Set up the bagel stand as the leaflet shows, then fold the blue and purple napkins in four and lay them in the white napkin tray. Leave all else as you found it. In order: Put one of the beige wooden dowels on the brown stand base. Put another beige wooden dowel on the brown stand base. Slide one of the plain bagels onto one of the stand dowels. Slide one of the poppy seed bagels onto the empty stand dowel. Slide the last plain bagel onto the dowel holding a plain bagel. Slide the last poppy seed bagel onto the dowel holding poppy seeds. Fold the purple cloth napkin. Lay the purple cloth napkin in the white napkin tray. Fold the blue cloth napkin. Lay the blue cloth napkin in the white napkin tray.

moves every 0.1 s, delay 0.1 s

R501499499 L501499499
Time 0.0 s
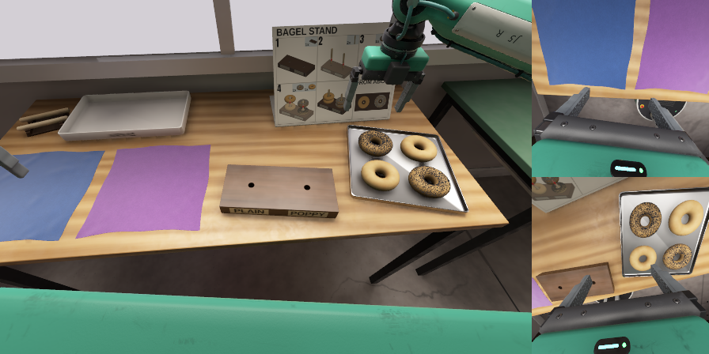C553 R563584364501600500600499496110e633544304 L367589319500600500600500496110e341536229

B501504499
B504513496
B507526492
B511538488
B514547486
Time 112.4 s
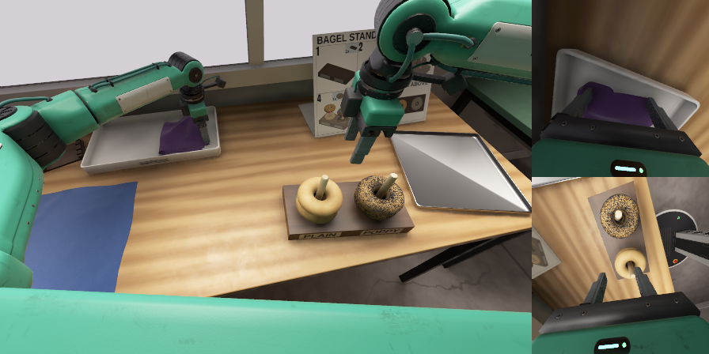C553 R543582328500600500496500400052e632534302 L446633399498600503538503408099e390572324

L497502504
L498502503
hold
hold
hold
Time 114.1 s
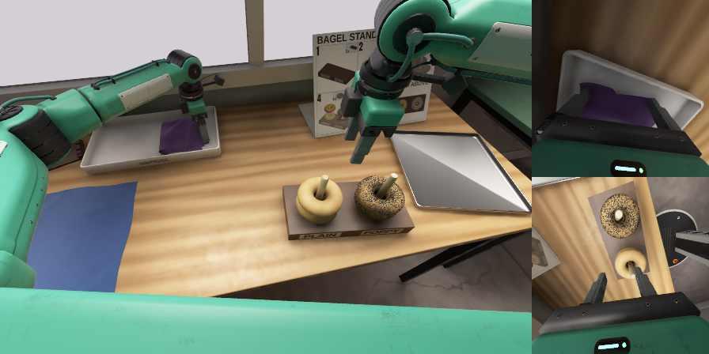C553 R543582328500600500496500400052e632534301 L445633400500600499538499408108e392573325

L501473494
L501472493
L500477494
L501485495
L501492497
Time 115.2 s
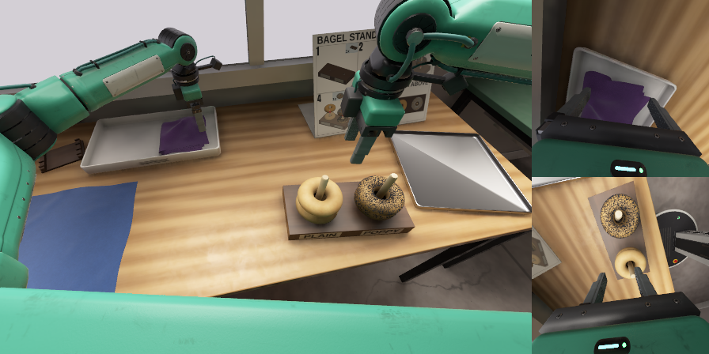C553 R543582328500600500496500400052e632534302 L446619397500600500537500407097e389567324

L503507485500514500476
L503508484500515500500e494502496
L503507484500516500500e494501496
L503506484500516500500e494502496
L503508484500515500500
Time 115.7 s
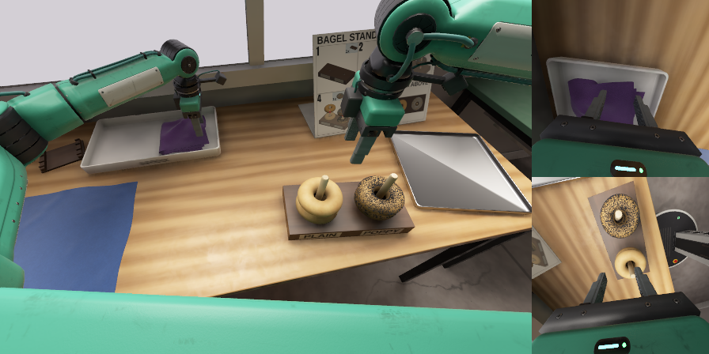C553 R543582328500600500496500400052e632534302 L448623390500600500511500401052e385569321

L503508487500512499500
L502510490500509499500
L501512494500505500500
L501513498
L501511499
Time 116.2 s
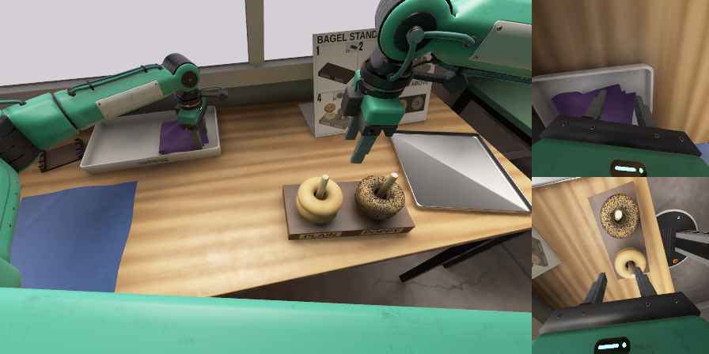C553 R543582328500600500496500400052e632534302 L449630384500600500490500400052e383572319

L500507499
L499503499
hold
hold
hold
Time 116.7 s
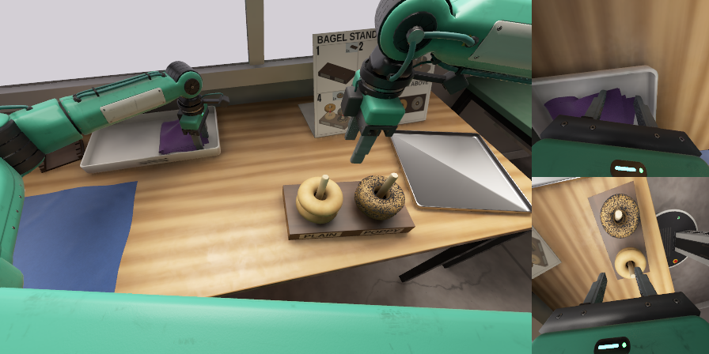C553 R543582328500600500496500400052e632533302 L449633384500600500491500400052e383573319

hold
L500500499
L500502499
L500503499
L500504499
L500504499500501500500
L500503499
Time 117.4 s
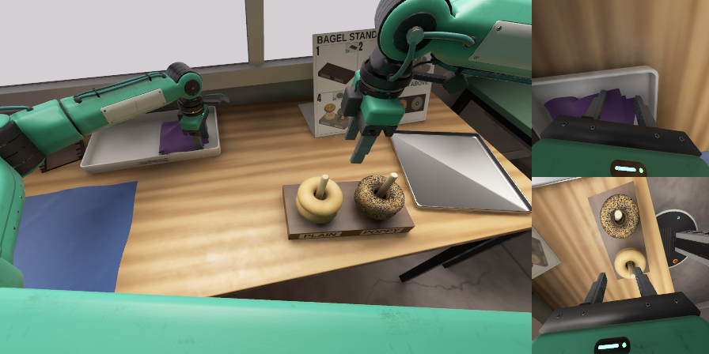C553 R543582328500600500496500400052e632534302 L449633384500600501490501400051e383573319

hold
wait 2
L500503499500500500500
L500503498501500500490
L500503496500500500490
L500503495499500500490
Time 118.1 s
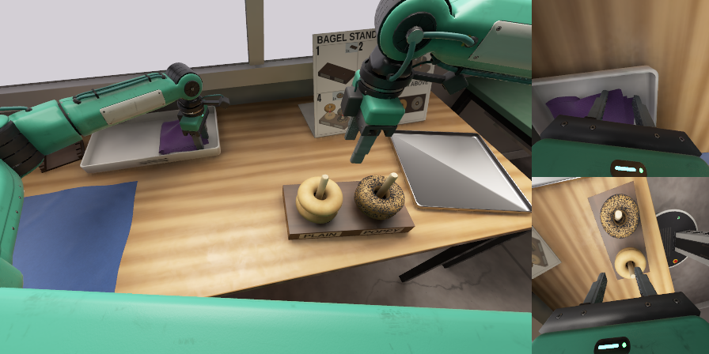C553 R543582328500600500496500400052e632534302 L449633384500600502490502401042e382573319

L500503495499500500496
L499503494500500500495
L499503494
L500503494
hold
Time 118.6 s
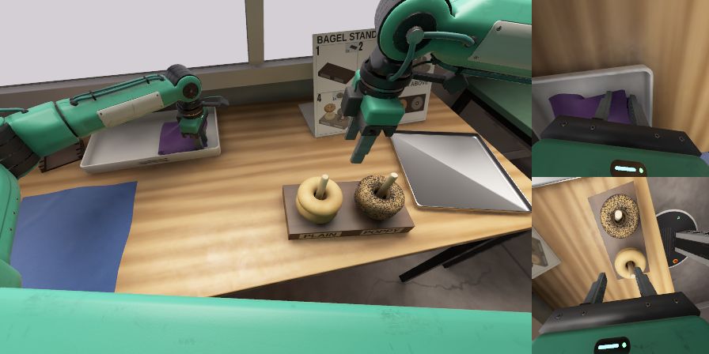C553 R543582328500600500496500400052e632534302 L449633382500600503490503401031e381573318

hold
hold
R491500498 L500500498
R479501497 L500496498
R464501496500501500500 L499485499
R451501495e460491530 L499473498500500499521
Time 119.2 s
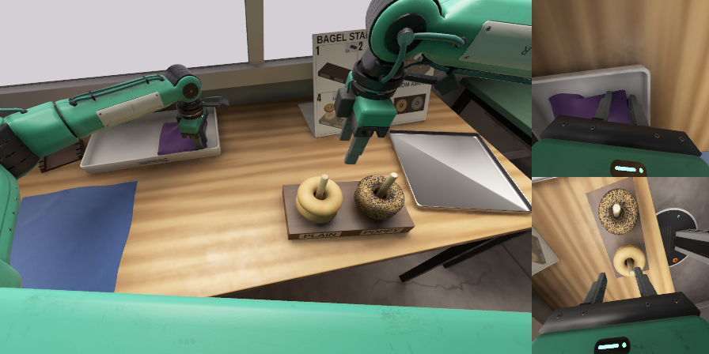C553 R538582327500600500496500400052e628533305 L449633381500600502490502401031e380573318

R446502494500501500500e453491531 L500463493
R448502493500502501500e453492526 L501458485499500500500
R461502494e464496518 L502460471
R476500496 L502462458499499500500
R489500498 L502463450
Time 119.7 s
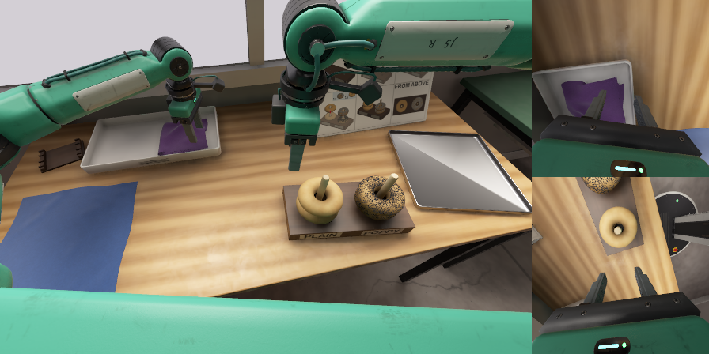C553 R511584325500600500493500400052e604528320 L449612372500600501490501400052e375564314

L503465446499499500500
L503466444e485485487
R501499499500500500500 L503466444498499500500
L502467446
L502470451498499500500
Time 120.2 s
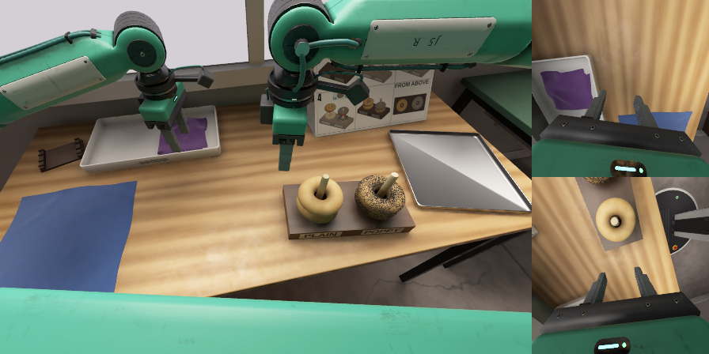C553 R509583325500600500493500400052e602528320 L450592343500600501492501400052e366556306

L502477463
L502485475
L501493487
hold
L501499499
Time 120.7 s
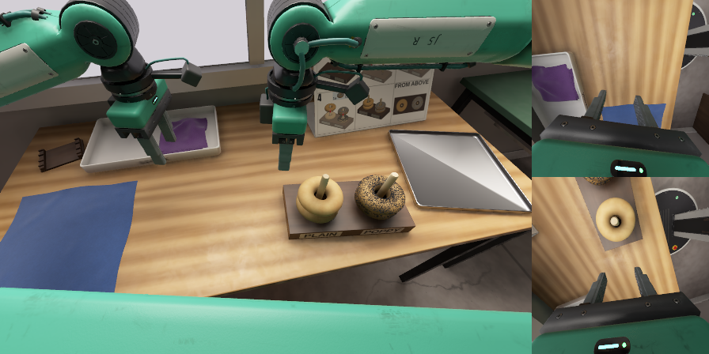C553 R509583325500600500493500400052e603528320 L450584329500600500493500400052e364553304

hold
hold
hold
L502499499
hold
hold
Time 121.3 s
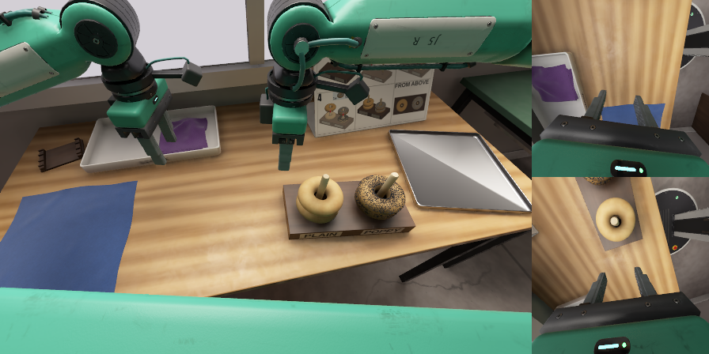C553 R509583325500600500493500400052e603528320 L451584329500600499493499400052e365553305

hold
B500503501
B499510504
B498521509
B497532514
B495542518
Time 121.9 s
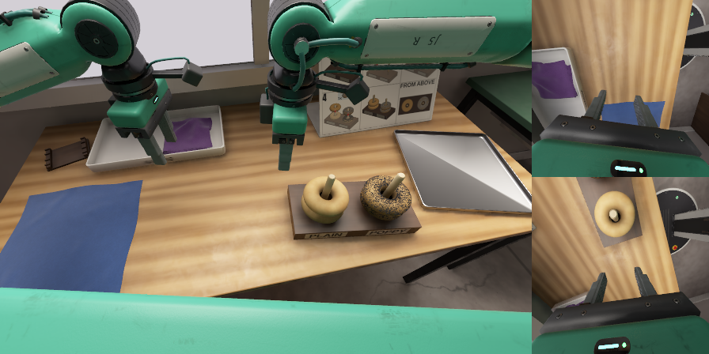C553 R509583325499600500493500400052e601528320 L450584328500600499493499400052e363553305

B494550522
B494556524
B493560526
B493563528
B493563528
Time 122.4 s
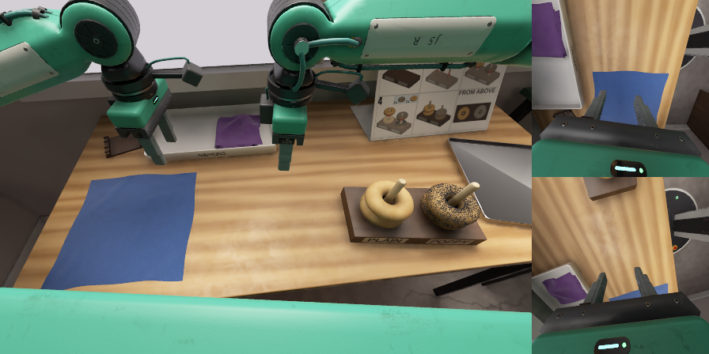C553 R509583325500600500493500400052e602528320 L451584328500600499493499400052e364553304

B493562527
B493559526
B494555524
B495547521
B496538517
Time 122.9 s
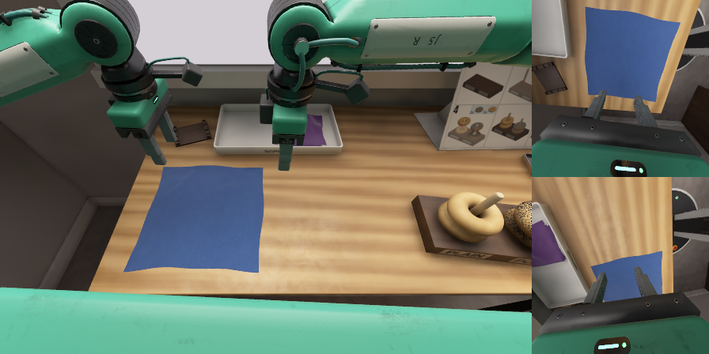C553 R510583325500600500493500400052e603528320 L451584328501600499493499400052e365553305

B497529513
B498518508
B499507503
hold
hold
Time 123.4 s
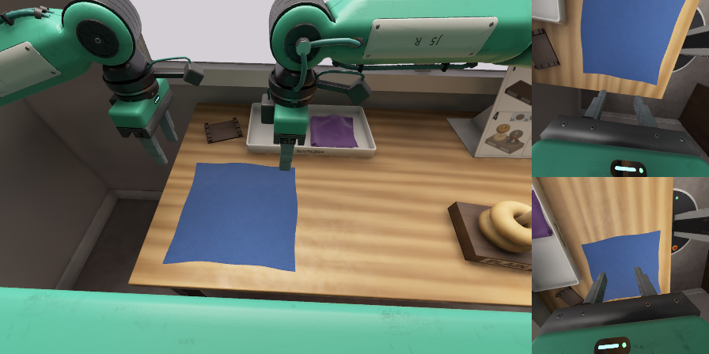C553 R510583325500600500493500400052e604528320 L451584329501600499493499400052e366553305

hold
hold
hold
hold
hold
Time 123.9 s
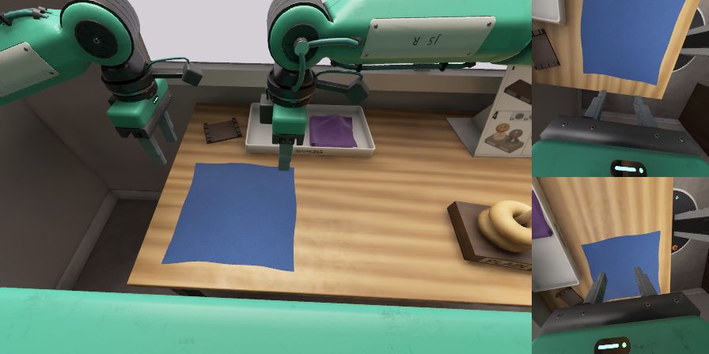C553 R509583325500600500493500400052e603528320 L451584329500600499493499400052e365553305

R501509499 L501508499
R501521498 L501521499
R502538498 L501537499
R503551499 L502550499
R503557499 L502555499501500500500
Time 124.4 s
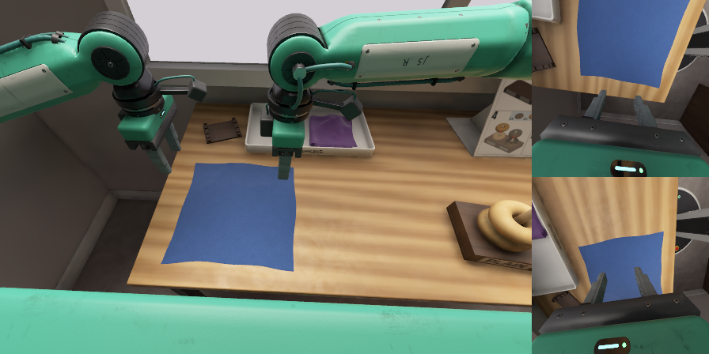C553 R510596325500600500493500400052e603537323 L451597329500600499493499400052e364560304

R502555498e498530506 L502553498
R502542497e497522504 L502540498
R502526497e498515502 L502525498
R501512498e500508501 L501511498
R501503499e500502500 L501503499
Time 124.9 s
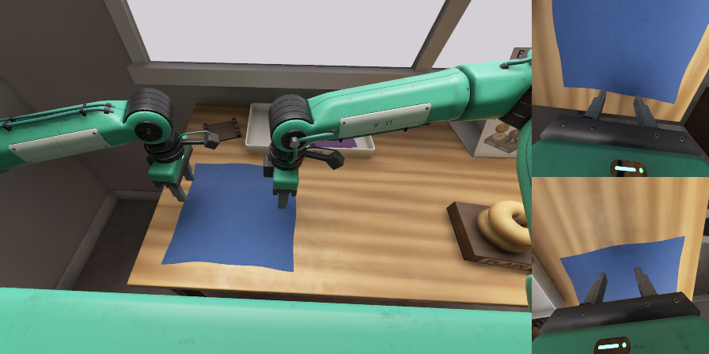C553 R510619324500600500493500400052e602548324 L452619328500600500493500400052e363569302

hold
hold
hold
hold
R500508499500501500500 L500507498500500501500
R500518499 L500517496
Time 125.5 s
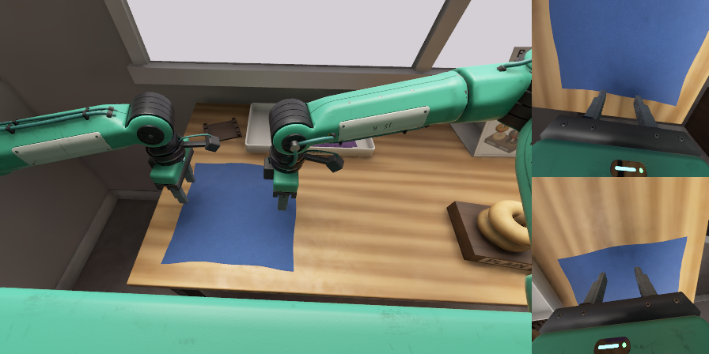C553 R510620324500600500493500400052e602548325 L452620328500600500493500400052e363570302

R500526499 L500526496e500509498
R499528499501500500500 L499529496e499508497
R500522498 L499522497e499509497
R501513499 L500512498
R501505499
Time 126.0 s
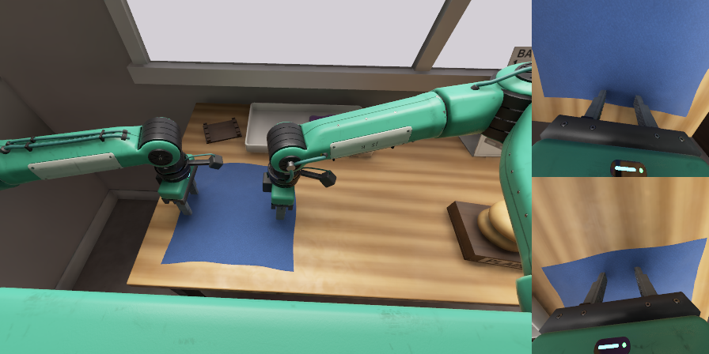C553 R510632324500600500492500400052e600555325 L451632327500600500493500400052e363574301

L501500499
hold
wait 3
R500501499 L501501499
R500502499 L501502499
R501502499 L501502499
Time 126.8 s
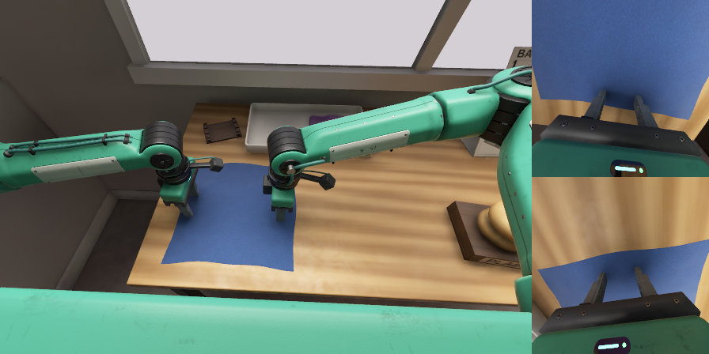C553 R510634324500600500492500400052e600556326 L451634327500600500493500400052e363575300

R501502499 L500502499
R501503499 L500503499
hold
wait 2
L500502499500500500500
R501502499499500500500
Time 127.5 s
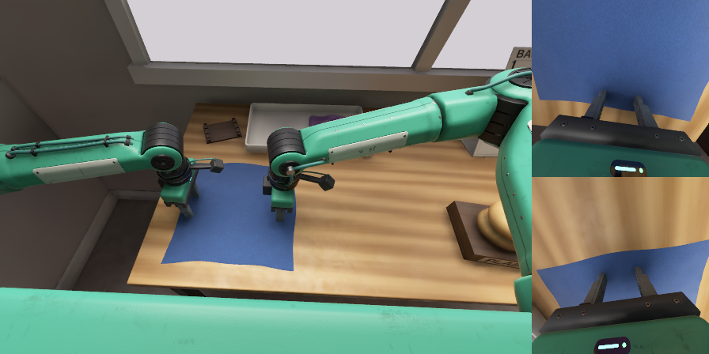C553 R510634324500600501493501400052e600556326 L451634327500600500493500400052e363575301

hold
hold
hold
hold
R501502499500500500500
R501503499
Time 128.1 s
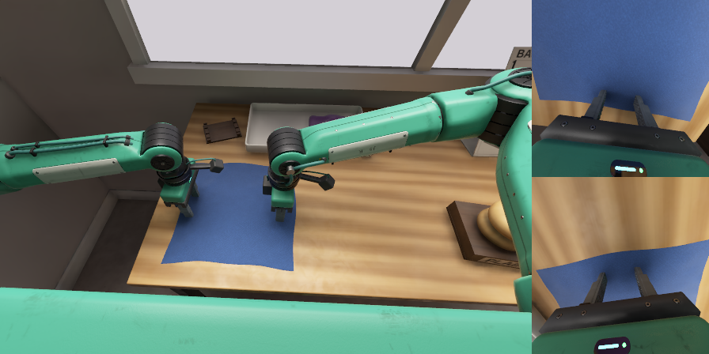C553 R510634324500600501493501400052e600556326 L451634327500600500493500400052e363575301

hold
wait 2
R501502499500500500490 L501502499500500500490
R501502499500500500490 L501502499500500500490
R501502499500500500490 L500502499500500500490
R501502499500500500490 L500502499500500500490
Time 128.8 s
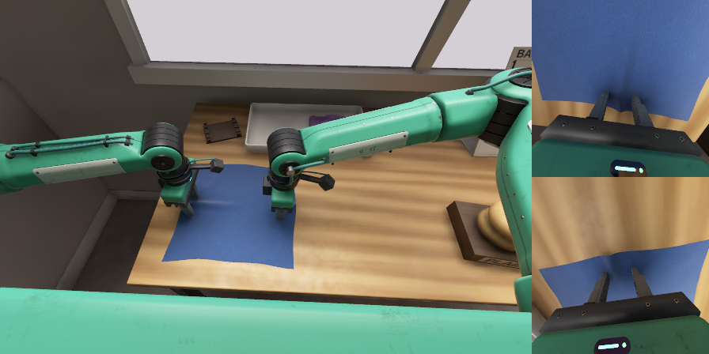C553 R510634324500600501493501400040e600556326 L451634327500600501493501400042e363575301

R501502499500500500490 L500502499500500500490
R501502499500500500490 L500502499500500500490
R501502499500500500490 L500502499500500500490
R501502499500500500490 L500502499500500500490
R501502499500500500493 L500502499500500500493
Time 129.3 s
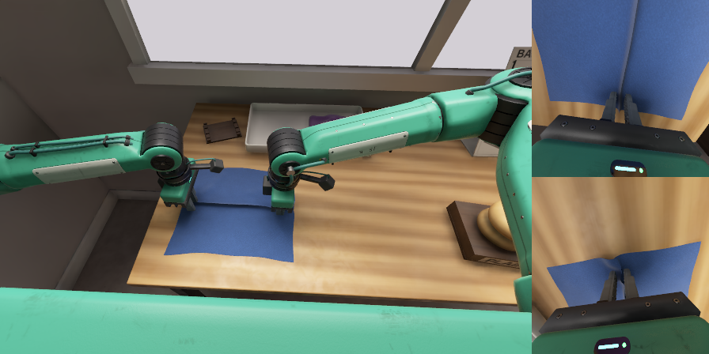C553 R510634324500600501493501400013e600556326 L451634327500600501493501400015e363575301

R501502499500500500493 L500502499500500500493
hold
hold
L500502499500500500495
hold
